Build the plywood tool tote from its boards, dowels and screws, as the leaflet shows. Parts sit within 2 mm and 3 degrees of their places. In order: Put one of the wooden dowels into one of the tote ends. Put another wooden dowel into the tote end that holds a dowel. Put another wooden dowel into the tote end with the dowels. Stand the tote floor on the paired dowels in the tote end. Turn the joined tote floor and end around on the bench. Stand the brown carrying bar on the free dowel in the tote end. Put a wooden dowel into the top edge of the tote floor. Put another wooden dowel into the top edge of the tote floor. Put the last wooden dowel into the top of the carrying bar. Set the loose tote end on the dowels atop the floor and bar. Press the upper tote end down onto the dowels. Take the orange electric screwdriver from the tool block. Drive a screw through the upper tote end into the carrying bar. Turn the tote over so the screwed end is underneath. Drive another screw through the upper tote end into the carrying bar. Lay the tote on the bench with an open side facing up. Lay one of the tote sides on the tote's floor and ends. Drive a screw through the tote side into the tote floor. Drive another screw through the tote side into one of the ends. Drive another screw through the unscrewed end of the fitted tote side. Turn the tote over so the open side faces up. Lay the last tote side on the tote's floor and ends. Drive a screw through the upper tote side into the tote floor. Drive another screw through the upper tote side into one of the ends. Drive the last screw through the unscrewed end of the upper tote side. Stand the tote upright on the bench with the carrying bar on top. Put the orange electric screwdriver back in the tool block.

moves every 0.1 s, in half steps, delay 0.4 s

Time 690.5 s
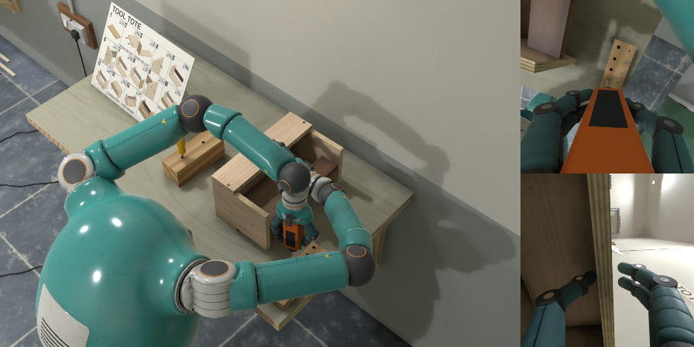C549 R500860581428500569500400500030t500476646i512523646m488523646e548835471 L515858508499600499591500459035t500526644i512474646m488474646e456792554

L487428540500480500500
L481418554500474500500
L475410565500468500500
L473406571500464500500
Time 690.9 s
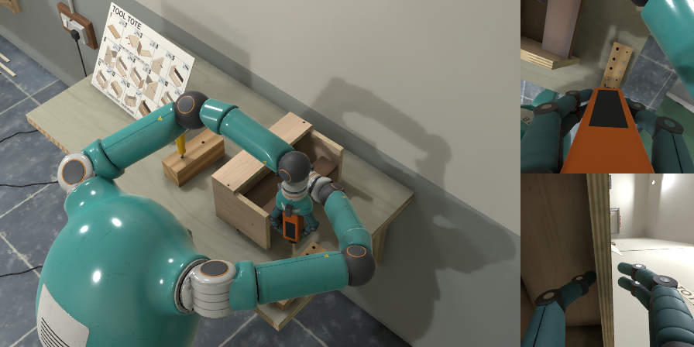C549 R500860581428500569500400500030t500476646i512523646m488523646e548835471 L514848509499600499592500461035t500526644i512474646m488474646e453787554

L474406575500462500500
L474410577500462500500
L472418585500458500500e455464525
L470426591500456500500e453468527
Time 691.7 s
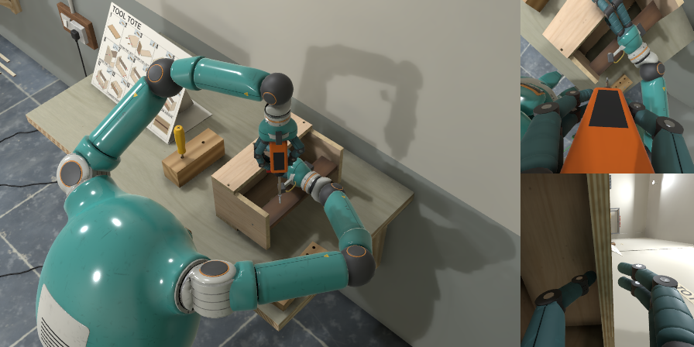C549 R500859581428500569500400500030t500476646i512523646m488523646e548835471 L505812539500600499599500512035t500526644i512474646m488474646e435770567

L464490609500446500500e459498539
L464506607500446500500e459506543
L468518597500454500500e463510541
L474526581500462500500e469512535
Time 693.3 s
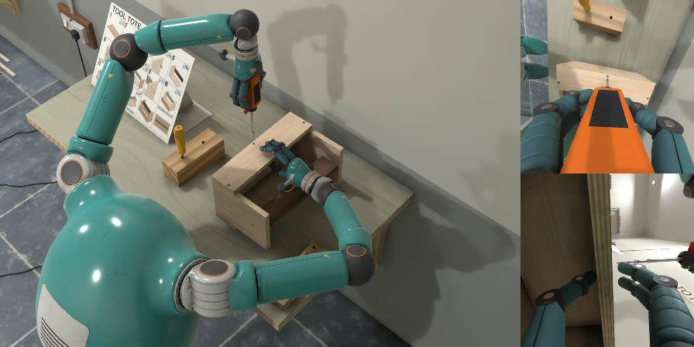C549 R500860581428500569500400500030t500476646i512523646m488523646e548835471 L488814589501600499557500582035t500526644i512474646m488474646e414773589

hold
L500498498
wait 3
L500502500
L500510500500500502500
L500514500
L502510500
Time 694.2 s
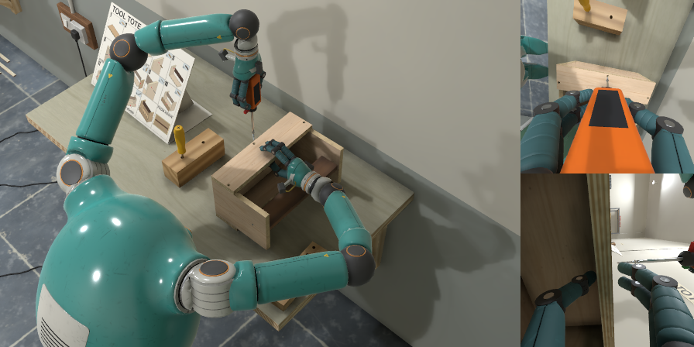C549 R500860581428500569500400500030t500476646i512523646m488523646e548835471 L488814589501600499557500582035t500526644i512474646m488474646e414773589

L500504500
L498502500
L498504500
L500504500
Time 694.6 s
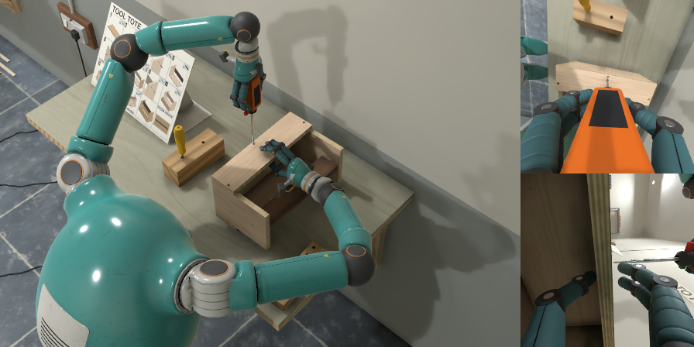C549 R500860581428500569500400500030t500476646i512523646m488523646e548835471 L488816589501600499557501582035t500526644i512474646m488474646e415773589

L500504500
L500504500
L500504500
L500504500
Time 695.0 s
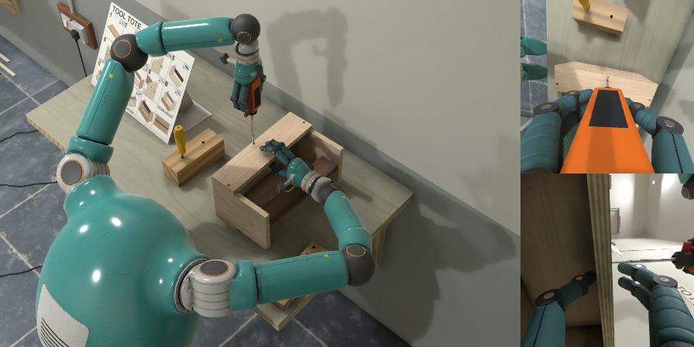C549 R500860581428500569500400500030t500476646i512523646m488523646e548835471 L488817589501600499557501582035t500526644i512474646m488474646e414774590

L500504500
L500504500
L500502500
L500502500
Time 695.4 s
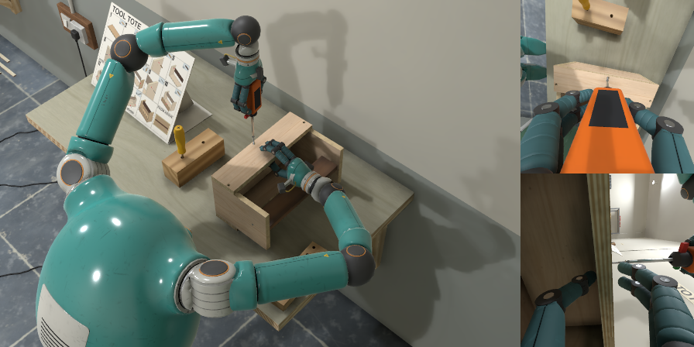C549 R500860581428500569500400500030t500476646i512523646m488523646e548835471 L488818589501600499557501582035t500526644i512474646m488474646e414774590

L500504500
L498504500
L498504500
L500502498
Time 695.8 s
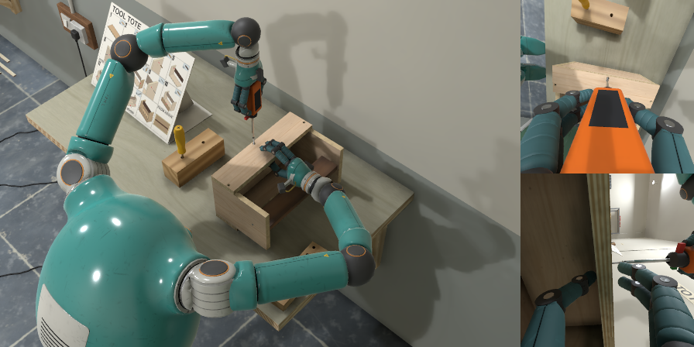C549 R500860581428500569500400500030t500476646i512523646m488523646e548835471 L488819589501600499557501582035t500526644i512474646m488474646e414775591

L500504498
L500504498
L500504500
hold
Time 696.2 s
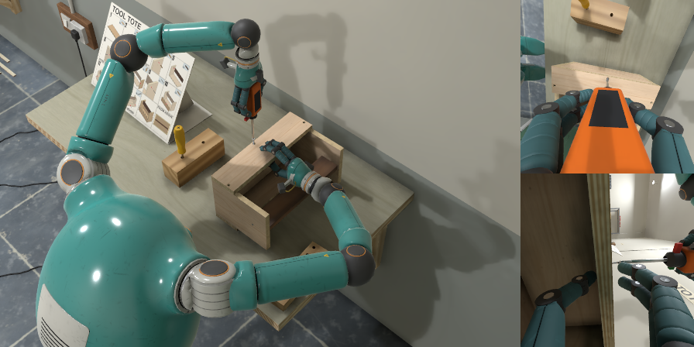C549 R500860581428500569500400500030t500476646i512523646m488523646e548835471 L488821589501600499557501582035t500526644i512474646m488474646e414775591

hold
L500508500
L500520500
L500532500
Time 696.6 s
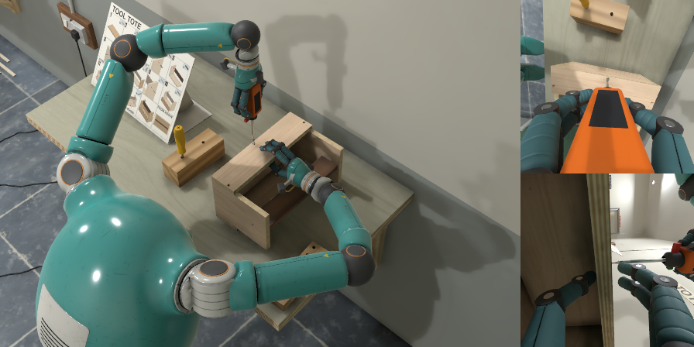C549 R500860581428500569500400500030t500476646i512523646m488523646e548835471 L488821589501600499557500582035t500526644i512474646m488474646e414775591

L500540502i500529489m500529490
L500542504
hold
hold
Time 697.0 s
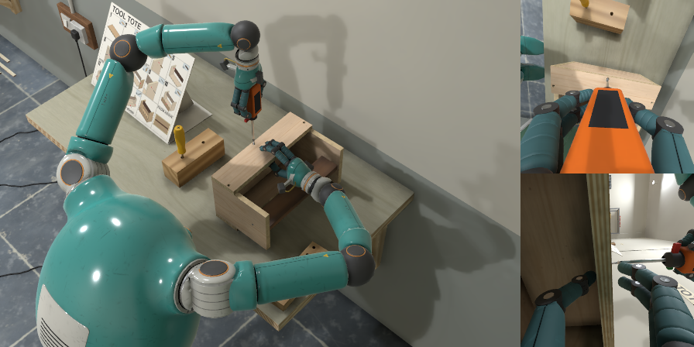C549 R500859580428500569500400500030t500476646i512523646m488523646e548835471 L488822589502600499557500582035t500526644i512474646m488474645e413775592

hold
L502538504
L502536504
hold
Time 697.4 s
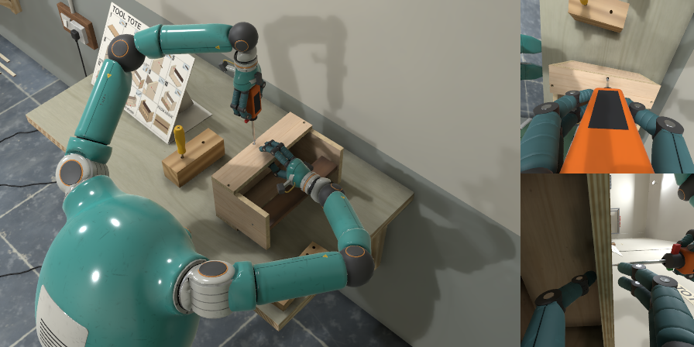C549 R499860580428500569500400500030t500476646i512523646m488523646e548835471 L488822589503600500556498582035t500527644i512475646m488474645e413775592

hold
L500536502
L500536502
L502536504
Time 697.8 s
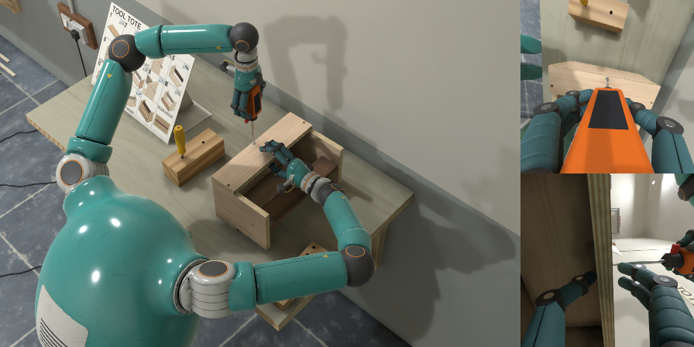C549 R500860580428500569500400500030t500476646i512523646m488523646e548835471 L488822589502600500556499583035t500527644i512474646m488474645e413775592

L502538504
hold
hold
hold
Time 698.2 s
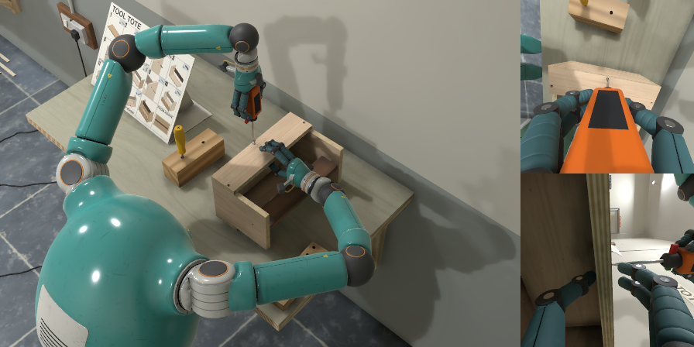C549 R500859580428500569500400500030t500476646i512523646m488523646e548835471 L488823589502600500556499583035t500527644i512475646m488475645e413775592

L500538504
hold
L502538504
L502538504
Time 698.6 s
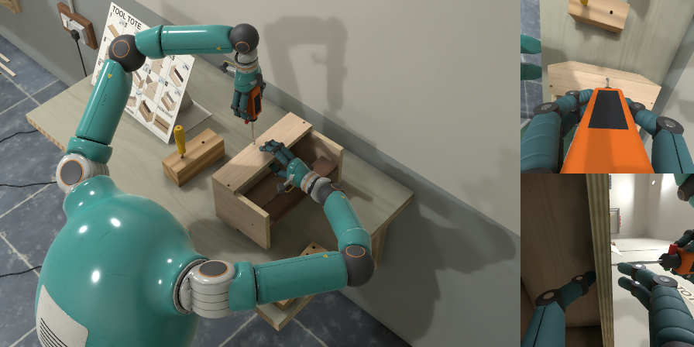C549 R500859580428500569500400500030t500476646i512523646m488523646e548835471 L488823589502600500556499583035t500527644i512474646m488475645e413776592

hold
L502538504498502504500
L502538504
L500538504
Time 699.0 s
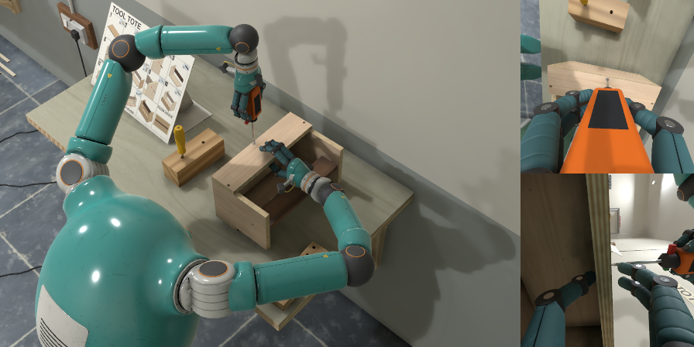C549 R500859580428500569500400500030t500476646i512523646m488523646e548835471 L488823589502600500556499583035t500527644i512474646m488475645e413776592

L500540504
hold
hold
L502538504
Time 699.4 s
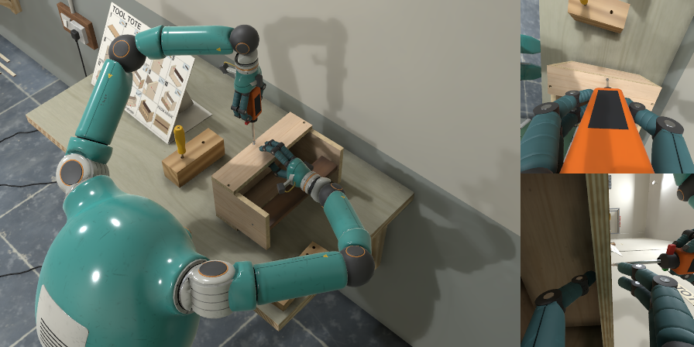C549 R500859580428500569500400500030t500476646i512523646m488523646e548835471 L488824589502600500556498583035t500527644i512474646m488475645e413776592

L502538504
L502540504
hold
hold
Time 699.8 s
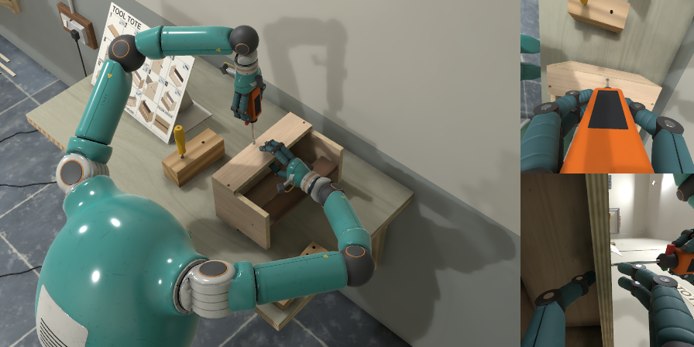C549 R500859580428500569500400500030t500476646i512523646m488523646e548835471 L488824589502600500556498583035t500527644i512474646m488475645e413776592

L500540504
hold
hold
L502536504
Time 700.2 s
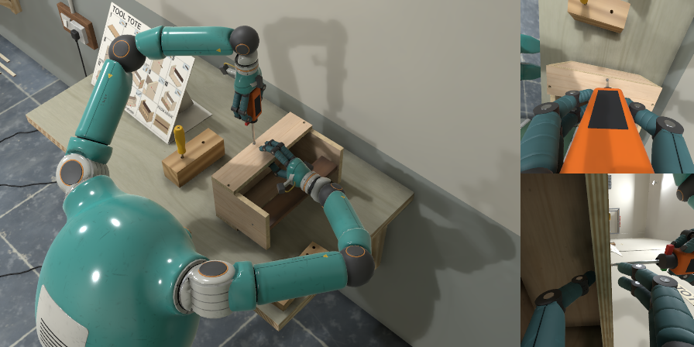C549 R499859580428500569500400499030t500476646i512523646m488523646e548835471 L488824589502600500556498583035t500527644i512474646m488475645e413776592

L502536504
hold
L500538504
hold
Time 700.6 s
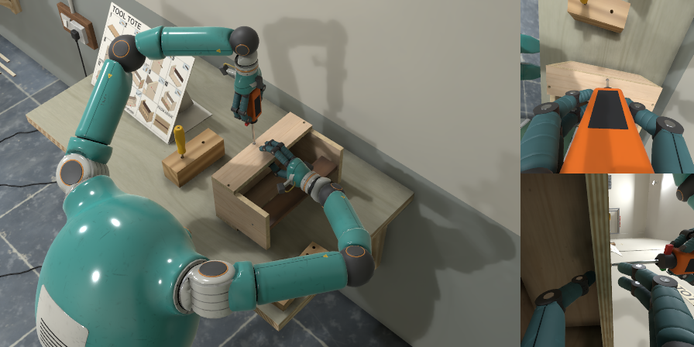C549 R500859580428500569500400500030t500476646i512523646m488523646e548835471 L488825589502600500556498583035t500527644i512474646m488475645e413776593

hold
hold
hold
L502538504
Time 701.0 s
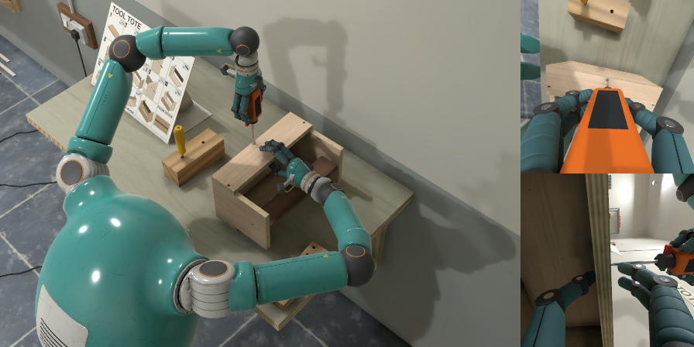C549 R500859580428500569500400499030t500476646i512523646m488523646e548835471 L488825589502600500556499583035t500527644i512474646m488475645e413776593

hold
hold
hold
L500536504
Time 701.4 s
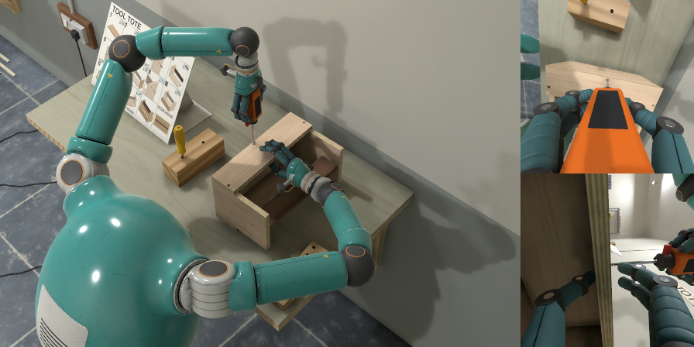C549 R500859580428500569500400499030t500476646i512523646m488523646e548835471 L488825589502600500555499583035t500527644i512474646m488475645e413776593

L500538504
hold
hold
hold
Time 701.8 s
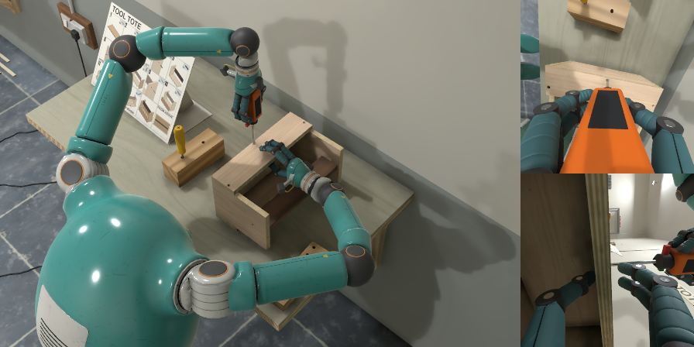C549 R500859580428500569500400500030t500476646i512523646m488523646e548835471 L488826589502600500555499583035t500527644i512474646m488475645e413776593

hold
hold
hold
R506506498t500495500i500506500m500505500 L502534502
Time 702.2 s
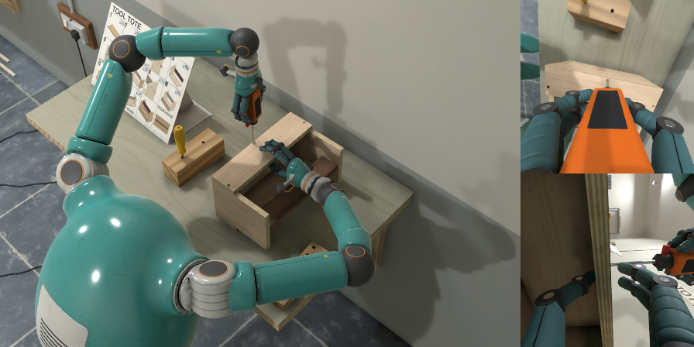C549 R500859580428500569500400499030t500476646i512523646m488523646e548835471 L488826589502600500555499584035t500527644i512474646m488475645e413776593

R512510492498500500500 L502530502
R524510486i500504500 L502522502
R532504477t500498500 L500512502
R539500467 L500498502
R543494459 L500482502
R545482447 L500468500
R545468437 L500460500
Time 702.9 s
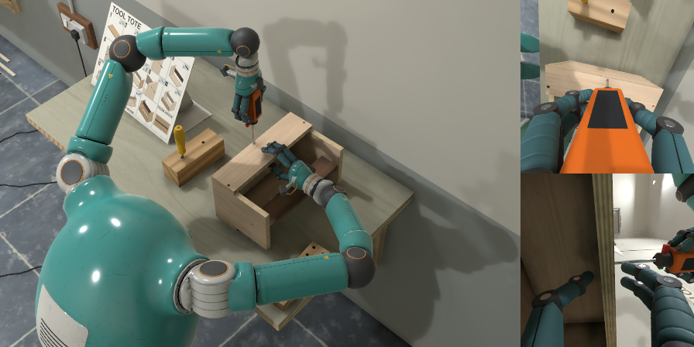C549 R503861578428500569500400500039t500472646i512528647m488527646e549835467 L488826589502600500555499584035t500527644i512474646m488475645e413776593

R541458433 L500468498
R535456439 L500476498
R523466456 L500484500
R513480472 L500490502
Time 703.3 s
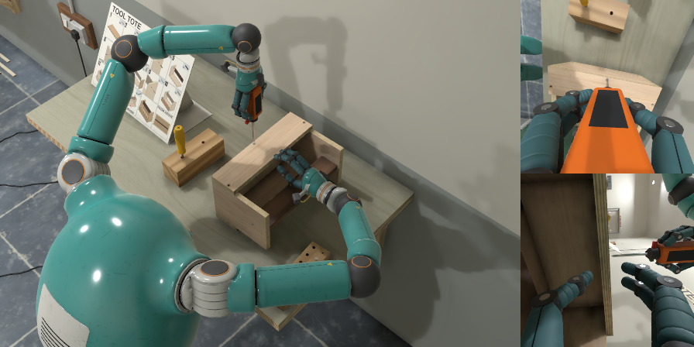C549 R512857568428500569500400500040t500471646i512528647m488528646e550830456 L488821589501600499556500583035t500526644i512474646m488474646e414775591

R508492488
hold
R500502500
hold
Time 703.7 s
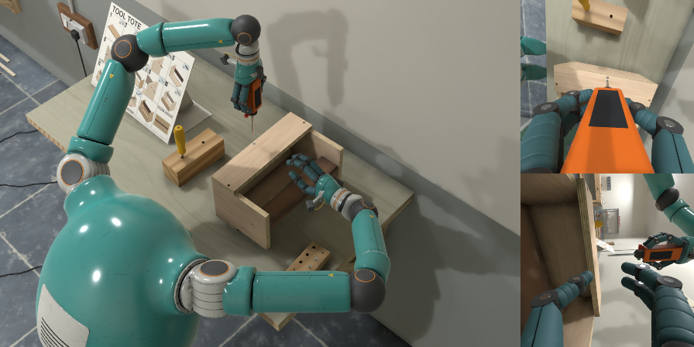C549 R518849556428500569500400500040t500471646i512528647m488528646e550824446 L488816589501600499557500582035t500526644i512474646m488474646e415774590

hold
hold
L500502500
R500504500
L500502500
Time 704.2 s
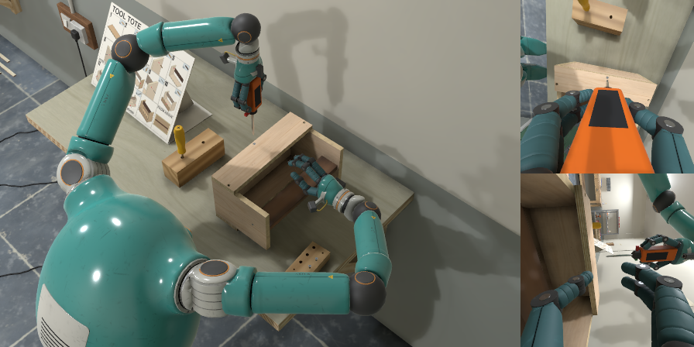C549 R519848555428500569500400500040t500471646i512528647m488528646e550824445 L488816589501600499557500582035t500526644i512474646m488474646e415774590

hold
hold
hold
B500500497
B499500487
